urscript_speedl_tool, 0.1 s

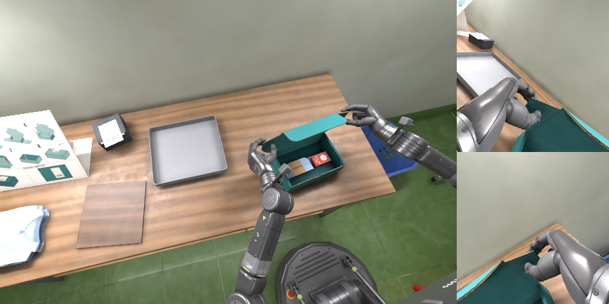R 406 728 493, -88 38 29, 31 0 95, 19, tips 15 30 124, 24 64 125, 7 64 125, -10 40 66, -22 40 59. L 119 729 377, 43 38 82, 88 0 -47, 20, tips 15 -30 124, 23 -66 125, 6 -66 124, -10 -40 65, -21 -39 59. Base. Camera 910, -2 90 43, 100 3 0

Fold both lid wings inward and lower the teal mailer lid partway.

speedl(in_tool([0.000, 0.000, 0.000, 0.00, 0.00, 0.00]), a=5) # right
rq_move(203) # right
set_thumb([0.000, 0.000, 0.000]) # right
set_index([0.000, 0.000, 0.000]) # right
set_middle([0.000, -0.012, 0.000]) # right
set_ring([0.000, 0.000, 0.000]) # right
set_little([0.000, 0.000, 0.000]) # right
speedl(in_tool([0.000, 0.000, 0.000, 0.00, 0.00, 0.00]), a=5) # left
rq_move(198) # left
set_thumb([0.002, 0.022, 0.003]) # left
set_index([0.002, -0.012, 0.007]) # left
set_middle([-0.005, -0.011, 0.003]) # left
set_ring([0.000, 0.000, 0.016]) # left
set_little([-0.001, -0.010, 0.008]) # left
set_base([0.000, 0.000, 0.00])
